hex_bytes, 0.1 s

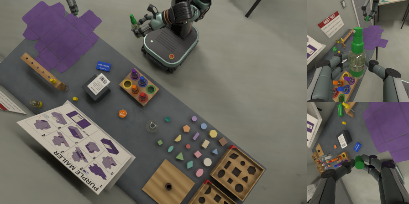R -387 986 627, 11 85 -52, -33 52 78, 10, tips 0 -13 145, 12 15 146, -12 13 146. L -72 945 518, -85 53 0, 20 32 93, 31, tips 0 22 144, 12 -26 147, -12 -26 147. Base. Camera 1303, 0 99 17, 100 0 0

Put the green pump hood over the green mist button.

800800800800800800FFD800800800800800800800800800800800800800800800E0C8008008008008008008008008007B6811801
